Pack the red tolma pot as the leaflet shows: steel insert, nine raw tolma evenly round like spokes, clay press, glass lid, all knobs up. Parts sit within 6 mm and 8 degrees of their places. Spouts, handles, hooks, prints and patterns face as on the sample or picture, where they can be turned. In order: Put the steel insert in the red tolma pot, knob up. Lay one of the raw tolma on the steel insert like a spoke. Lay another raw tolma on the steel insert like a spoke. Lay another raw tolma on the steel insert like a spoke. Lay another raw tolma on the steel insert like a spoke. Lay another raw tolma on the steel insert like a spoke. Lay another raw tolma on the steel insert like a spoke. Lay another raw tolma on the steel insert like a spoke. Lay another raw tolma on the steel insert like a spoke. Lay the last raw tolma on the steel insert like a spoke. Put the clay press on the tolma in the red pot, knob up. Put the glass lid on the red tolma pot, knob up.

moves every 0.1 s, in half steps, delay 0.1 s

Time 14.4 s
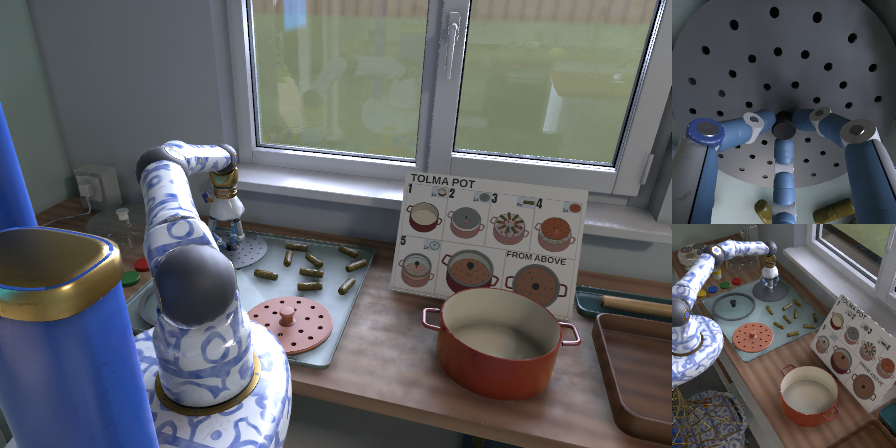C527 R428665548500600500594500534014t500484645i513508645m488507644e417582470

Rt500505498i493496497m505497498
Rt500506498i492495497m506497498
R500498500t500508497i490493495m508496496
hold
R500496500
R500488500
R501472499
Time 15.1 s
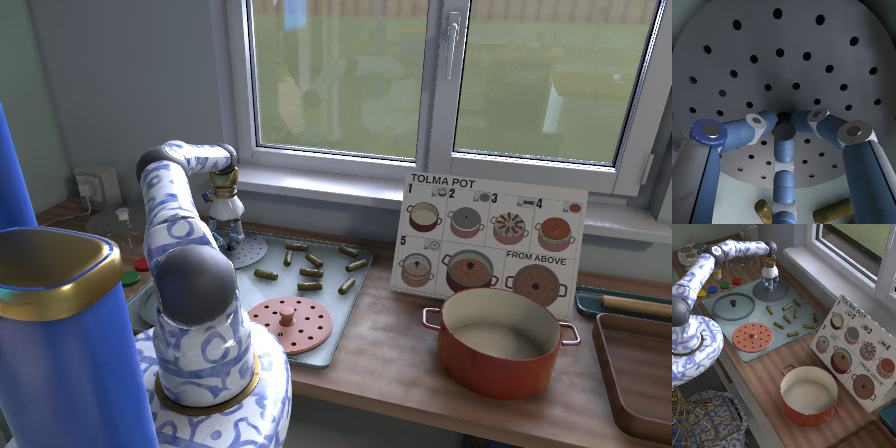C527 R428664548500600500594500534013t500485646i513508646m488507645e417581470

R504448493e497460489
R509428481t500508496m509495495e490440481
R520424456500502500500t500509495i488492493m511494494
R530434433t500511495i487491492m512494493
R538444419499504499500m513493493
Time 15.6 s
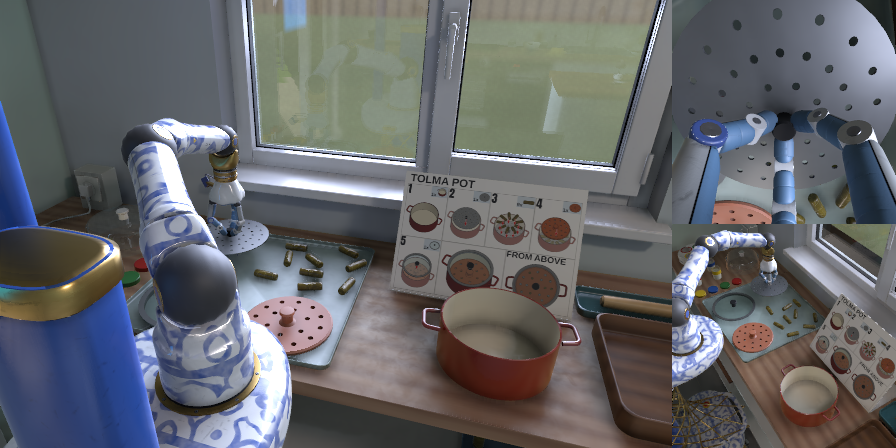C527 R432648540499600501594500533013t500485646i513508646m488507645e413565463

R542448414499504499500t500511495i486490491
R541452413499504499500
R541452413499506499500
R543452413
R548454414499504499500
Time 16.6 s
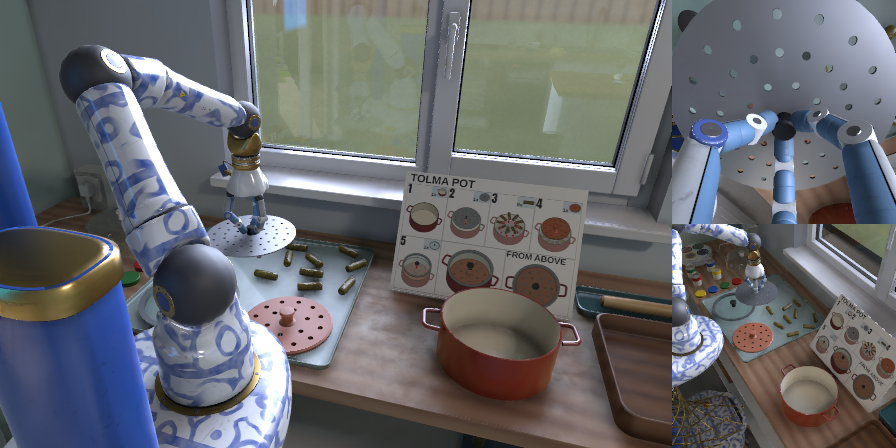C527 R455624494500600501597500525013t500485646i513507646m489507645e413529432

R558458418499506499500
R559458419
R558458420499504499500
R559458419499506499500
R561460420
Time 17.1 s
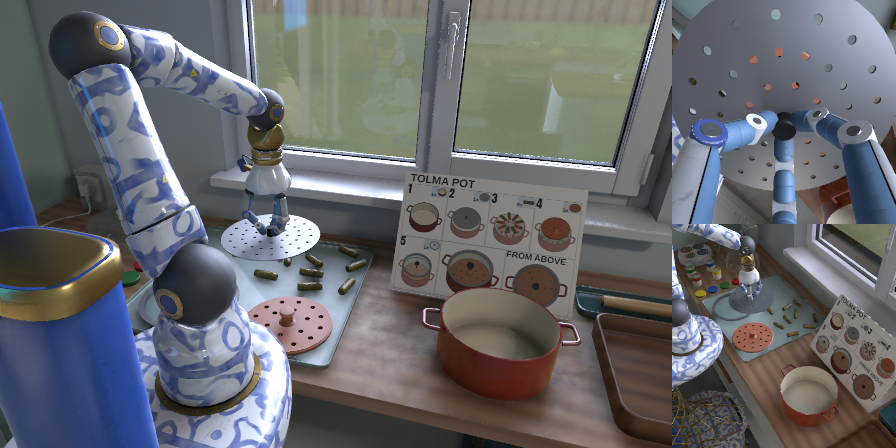C527 R470614473500600501598500521013t500485646i513507646m489506645e420519417

R559460422497504497500e504490466
R555462426497504497500e494498476
R542470444e494500486
R529480464e498500493
R515488484e499500499
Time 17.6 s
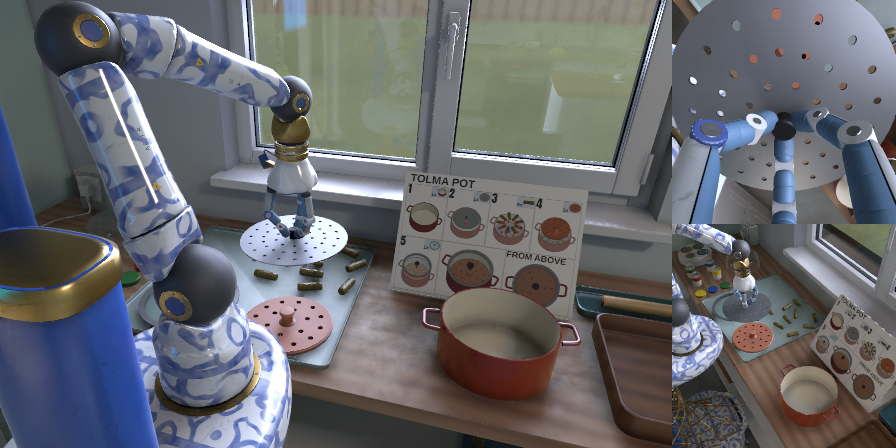C527 R481606457500600501598500519013t500485646i513507646m489506645e421517410

Re499502501
R501498499
hold
R501498501
R506494503
R516488503e522492496
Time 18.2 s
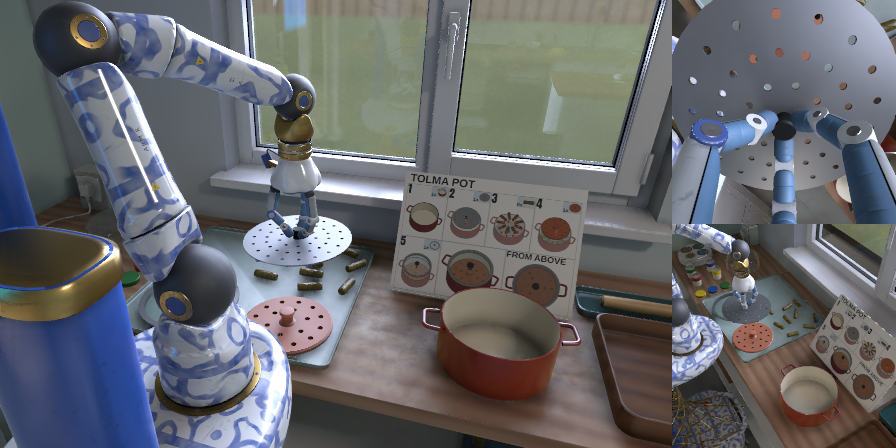C527 R483606456501600500598500519013t500485646i513507646m489506645e421517410

R529478507e543484488
R543472509e564478482
R554470508i487489491m512494493e581474476
R567472506e600476469
R581476503e614482465
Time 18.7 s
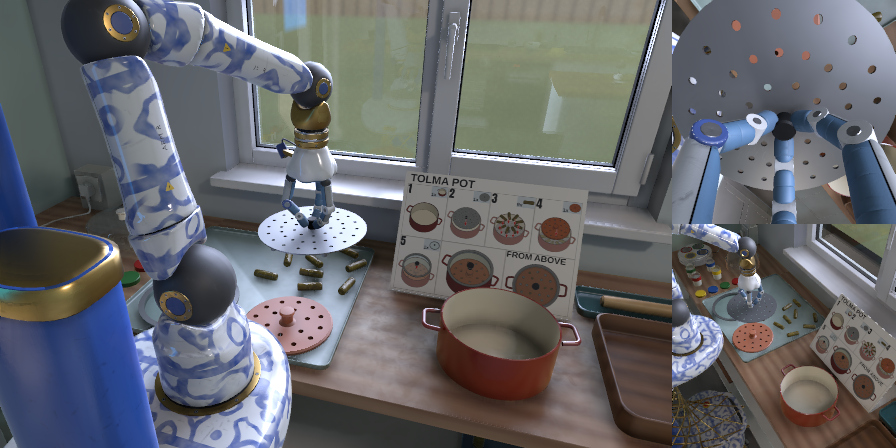C527 R493600458500600500598500519013t500485646i513507646m489507645e439511404

R600486499501502501500e627492469
R624502493500506500500e635504481
R644528484501508499500e632516497
R652556475501510499500e623526513
R648584466500510497500e616536523
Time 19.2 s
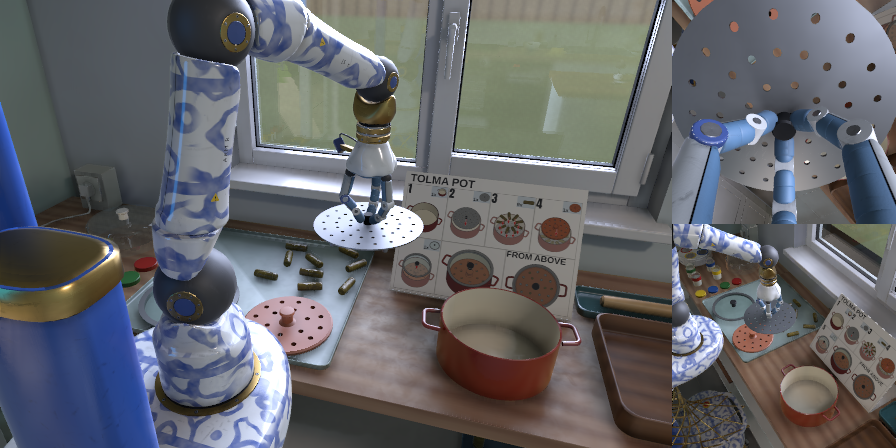C527 R524602455499600500599501515013t500485646i513507646m489507645e474513401

R635602460500508497500e606544523
R612604458500506497500e590546519
R584590460500504497500i486491491e570540512
R558570469e548530506
R533544478
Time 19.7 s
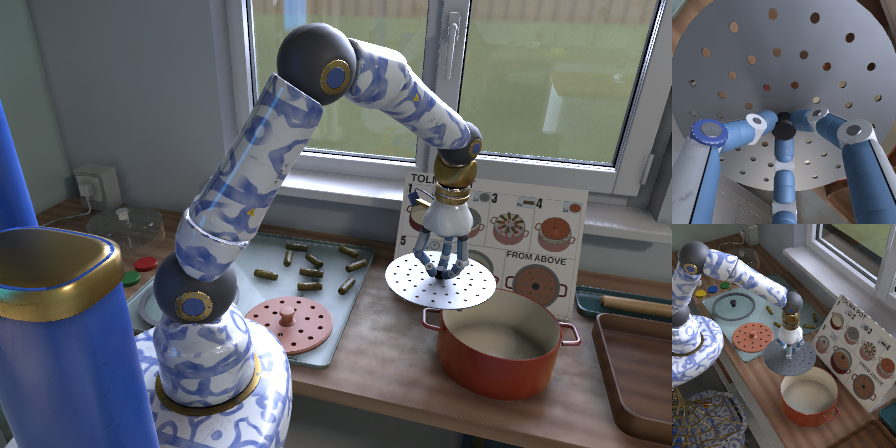C527 R554627445499600499600501509013t500485646i513507646m489507645e498525405

R515518489
hold
hold
hold
hold
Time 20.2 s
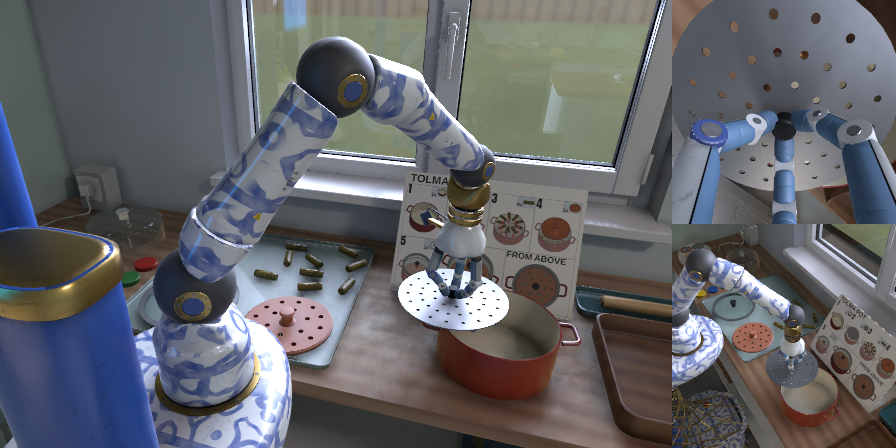C527 R557631443500600500600500509013t500485646i513507646m489507645e499526405

hold
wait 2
R513498498t501512494m511493494
R531500495501502501500
R548504495
R558506493503500503500
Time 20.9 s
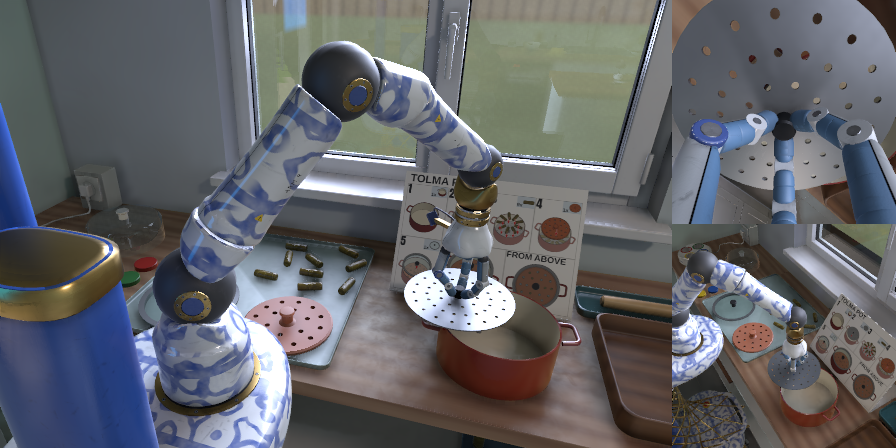C527 R563631443499600500600501508013t500485646i513507646m489506645e503528405

R562504494
R560504492503502500500
R559510494503502500500
R556516494503502503500
R539534495501500501500
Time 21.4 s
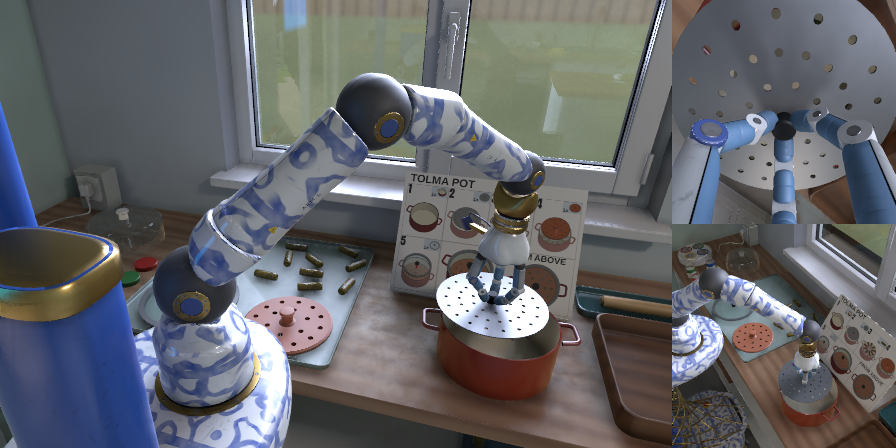C527 R578634441497600502600503507013t500485646i513507646m489506645e514539405

R521550497
R506558500
R500560500
R500560500
R500558500
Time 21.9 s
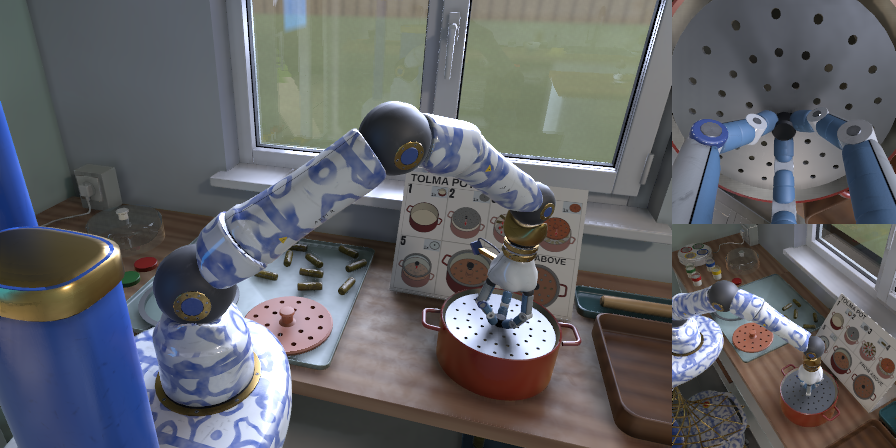C527 R581649441497600503600503508013t500485646i513507645m489506645e520547407

R500560500
R500558500e520530499
R500544500
R499530499
R497520500
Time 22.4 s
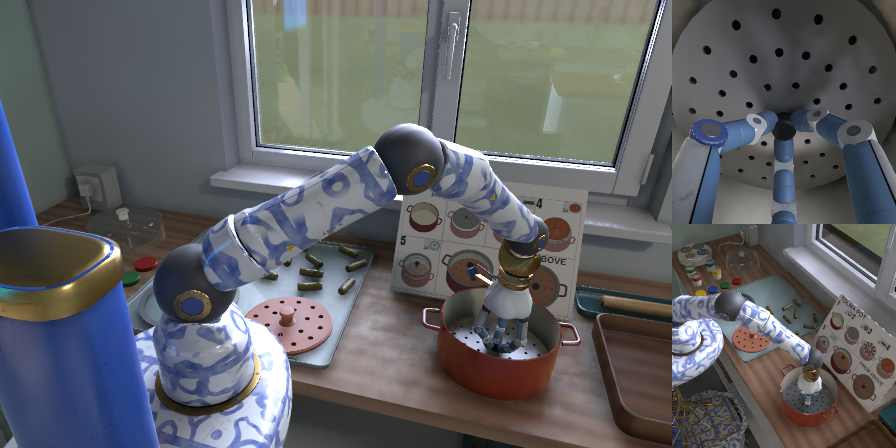C527 R581662441497600503600503508013t500485646i513507645m489506645e524553407

R500516500
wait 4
R500500500
R500502500
R500504500
R500498500
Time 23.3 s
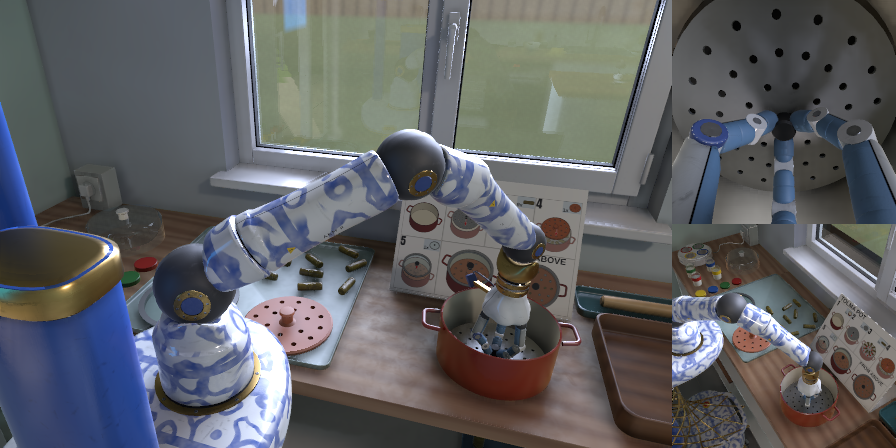C527 R581665441497600503600503508012t500485646i513507645m489506645e525555408

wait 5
R499500499t501509495i489493494m508495495
Rt500503499i496497499m503498499
Rt500499500i501500500m499500500
Rt500499500i501501500m499501500
Rt500498500i501501500m498501500
Rt500498500i502501500m498501500
Rt500495500i505503500m495503501
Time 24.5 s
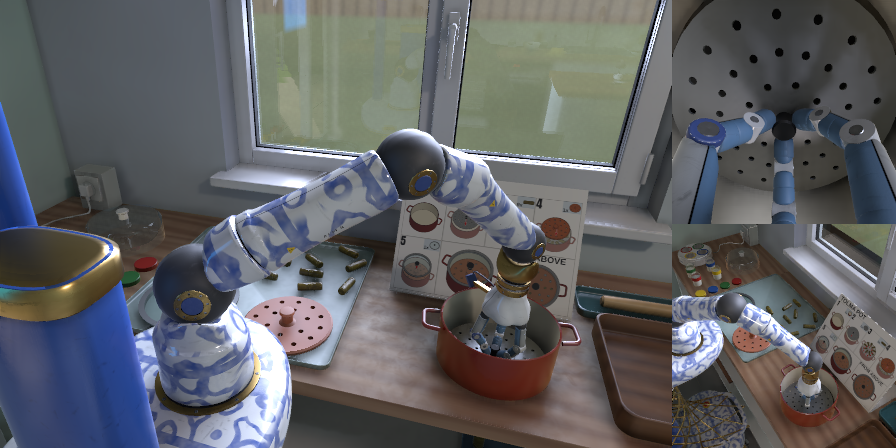C527 R581665440497600503600503508018t500482646i515509646m486507645e525555408

Rt500495500i505503500m494503501
Rt500496500m495503501
hold
Rt500499500
Rm499501500
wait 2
R500482500
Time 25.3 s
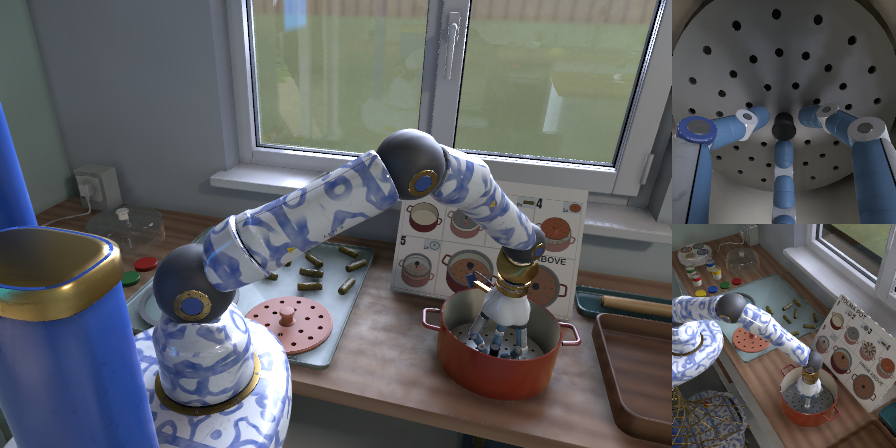C527 R581665440497600503600503508030t500477646i520511646m480511646e525555408

R500462500t500497500i503502500m497502500
R500430500
R497406503500502500500
R489396512505504497500
R477402525511506491500
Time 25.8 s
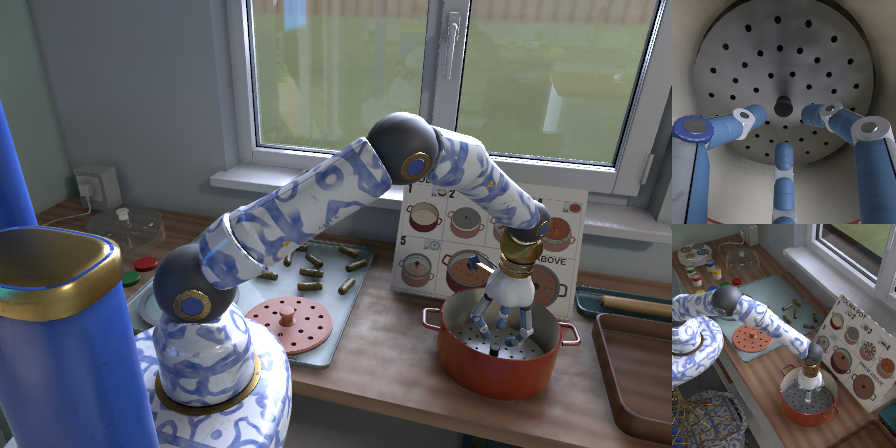C527 R581652441498600503600502507036t500474646i523513646m478513646e520547407

R457430548514510488500
R437462570518512486500
R428486583519512485500
R425496583519512485500
R424504585519514485500
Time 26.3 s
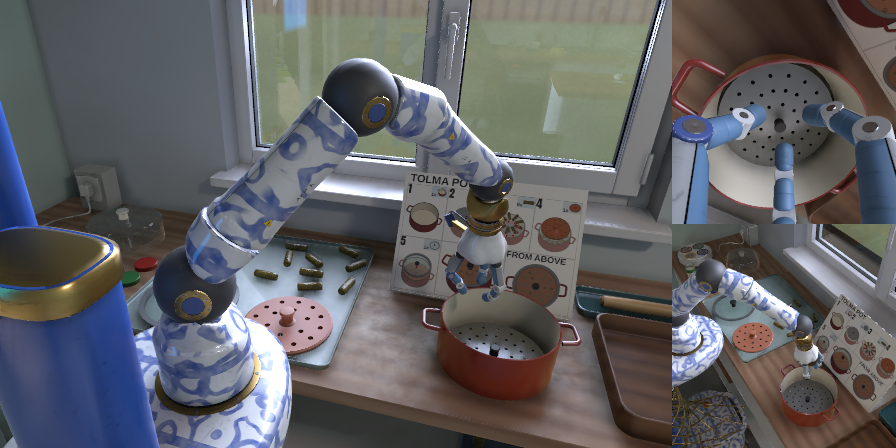C527 R567636457512598517599489497037t500474646i523513646m477513646e503529409

R427508585519514485500
R427512585519512485500
R425516583519512485500
R427520582518512483500
R425522583518512483500
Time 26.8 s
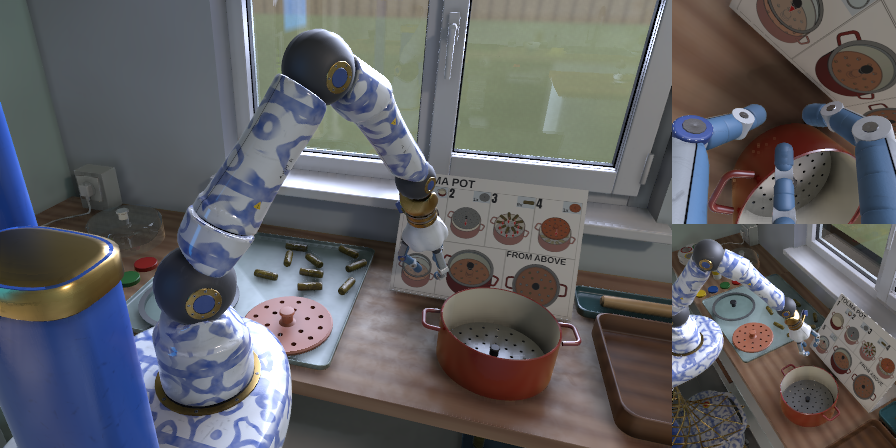C527 R550639478527592530596477483037t500474646i523513646m477513646e492524418

R427524585519512485500
R427526585519512485500
R427528582518512483500
R425528583519514482500
R427528585519514482500e366560595
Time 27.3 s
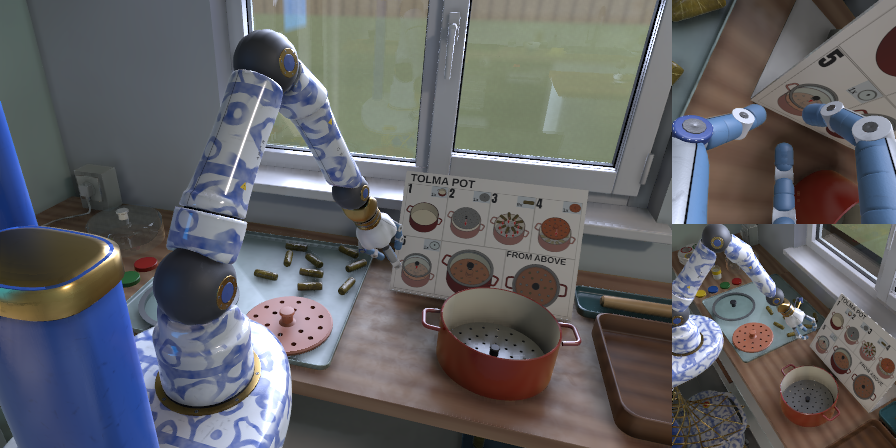C527 R530646503544579542589468467037t500474646i523513646m477513646e465530448

R427528585517512481500
R427528582516510482500
R432526576515510486500
R448522558510506492500
R465516539504502496500
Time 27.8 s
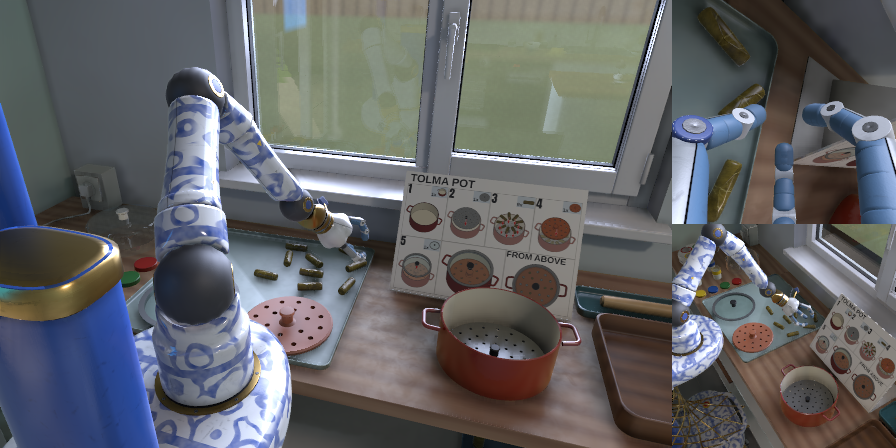C527 R512652524559565547580462453037t500474646i523513646m477513646e433549463

R484508518
R493502505
hold
hold
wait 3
R503502500
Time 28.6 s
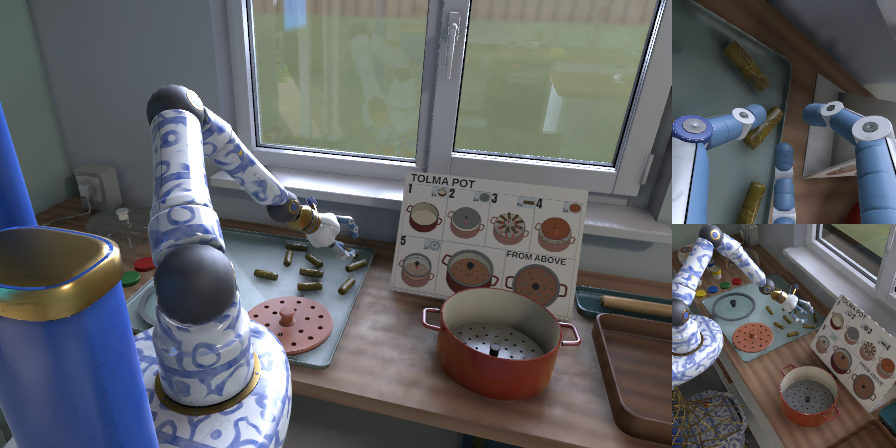C527 R509653528560564548579462452037t500474646i523513646m477513646e430552464

hold
hold
hold
R510508498
R520518496
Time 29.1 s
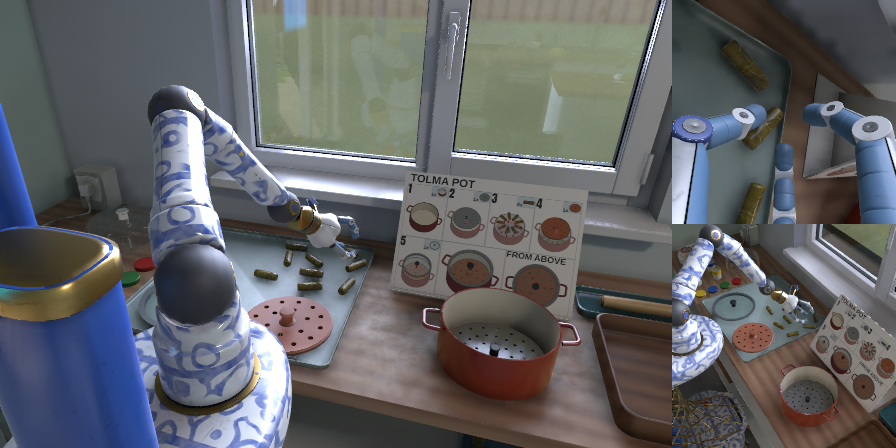C527 R510654528560564548579462452037t500474646i523513646m477513646e431552464

R529530494
R531538495500498500500
R523538499
R510532501
R500526503
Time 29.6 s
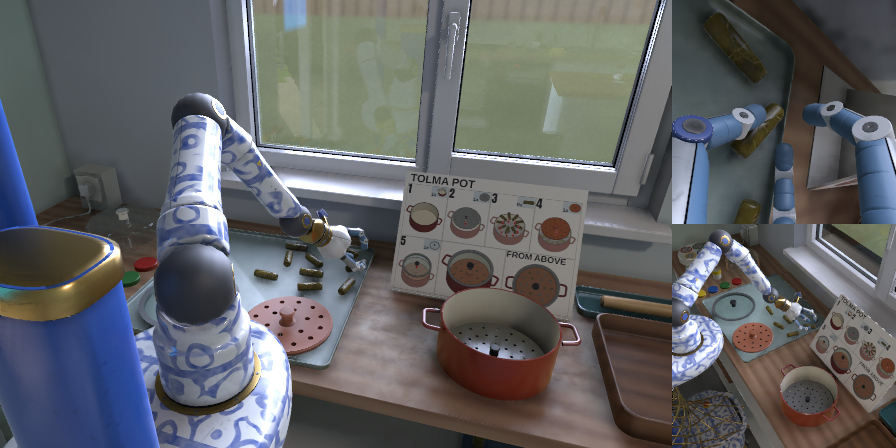C527 R516663527560564548579461453037t500474646i523513646m477513646e439557469

R500522503
hold
R500504500
hold
Rt500505500i496498500m504498500
Rt500510500i491495500m509495500
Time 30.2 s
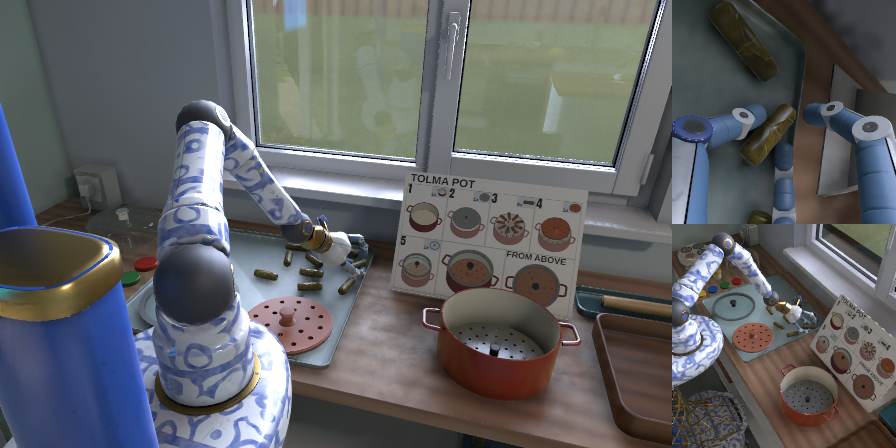C527 R516666527560564548579462453037t500474646i523513646m477513646e439560470

Rt500502499i498499499m502499499
Rt500502499i497498499m503498499
Rt500503500i498499500m502498500
Rt500503501m502498501
Rt500503501m503498501
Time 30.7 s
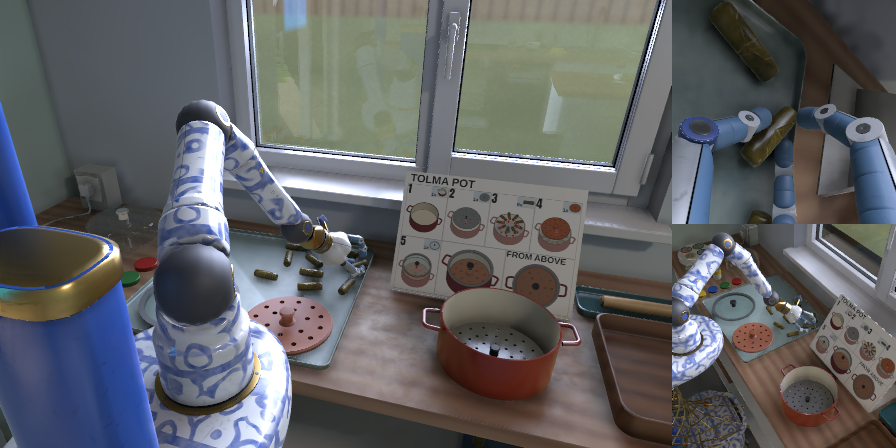C527 R516666527560564548579462453023t500481646i517510646m483510646e440560470

Rt500501500i500500501m501500500
Rt500503499i498498499m503498498
Ri497498499m503498498
hold
hold
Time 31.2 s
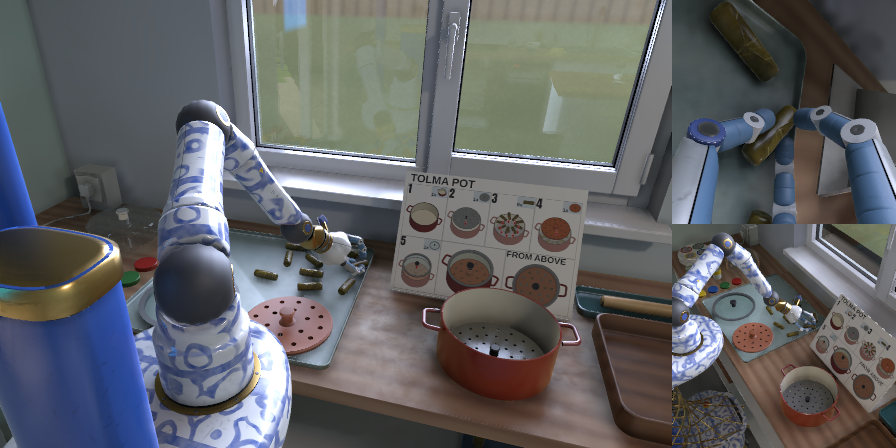C527 R516666527560564548579462453019t500483646i515508646m485509646e440560470

R500484497
R500464494
R506436481500498500500
R518420468500494500500
R545428449500490500500
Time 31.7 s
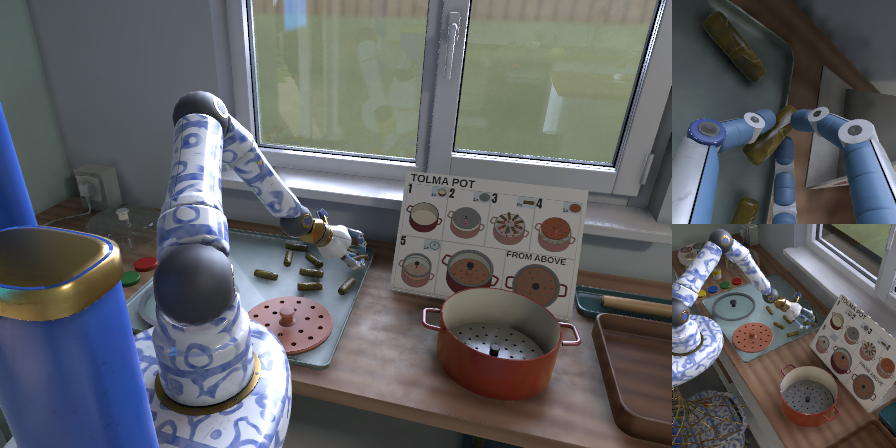C527 R516656525559564549580462454018t500483646i513508646m485509646e442548464

R567448437500486500500e595428451
R580464429500484500500e609442447
R582470426500482500500e612454444
R582472426500482500500
R582474426500482500500
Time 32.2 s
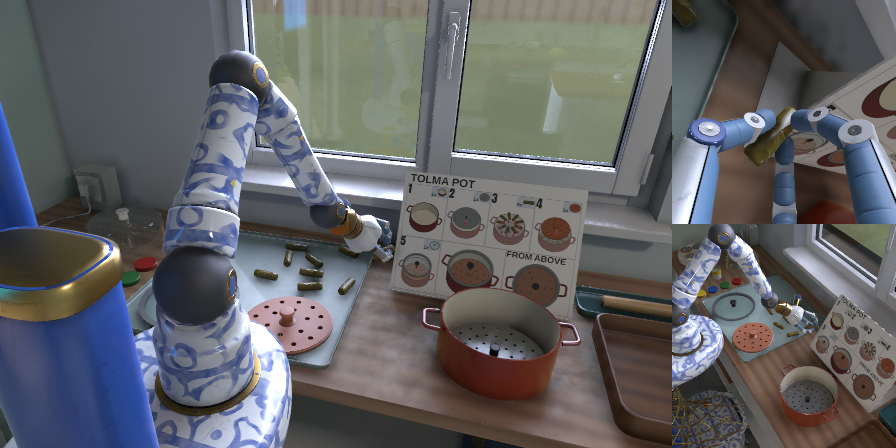C527 R534645508552564556585461465017t500483646i513508646m485509646e469533450

R582476426500482500500
R584478425500482500500
R584480425500482500500e577492435
R584484425500482500500e569502441
R584488425500480500500e568510445
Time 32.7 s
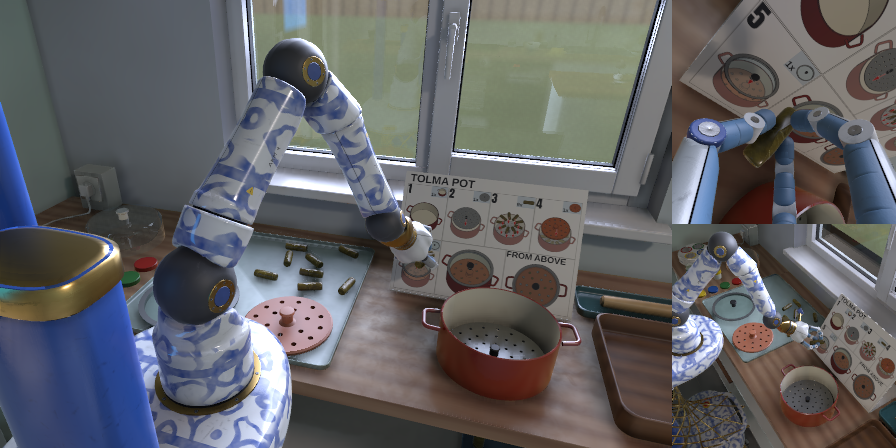C527 R556639488543564564590461479017t500483646i513508646m485509646e490530432

R584494425500480500500e565516451
R582498423500482500500e563524460
R581500422500482500500e560532466
R578504425500484500500
R573506428500486500500
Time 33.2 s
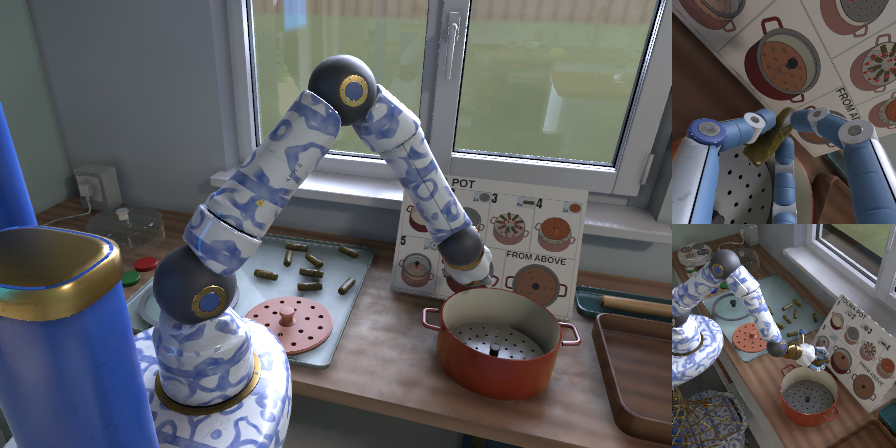C527 R577638468531564570592462494017t500483646i513508646m485509646e506537422

R557506446500490500500
R536504465
R516502485
R504500496
hold
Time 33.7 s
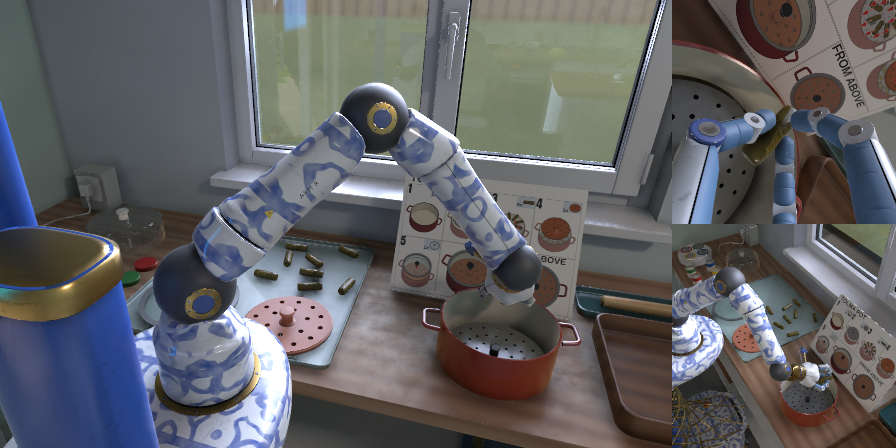C527 R587639457527564572593462500017t500483646i513508646m485509646e513542418

hold
hold
hold
R499500501
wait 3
R499510501
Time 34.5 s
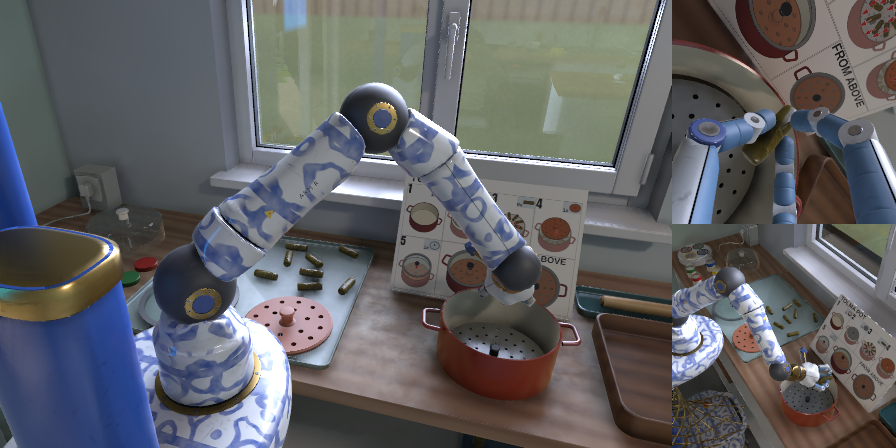C527 R587639457527564572592462499017t500483646i513508646m485509646e513542418

R497524500
R497546500
R496566499
R499574499
R499570499
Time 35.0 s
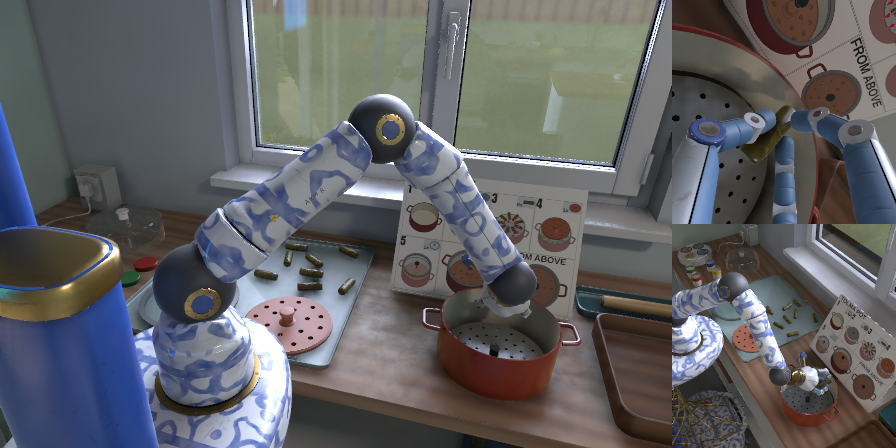C527 R587648458527564572592462500017t500483646i513508646m485509646e517547419

R500554500
R499540499
R499528499
R500520500
R500510500t500499500i502501500m500499500
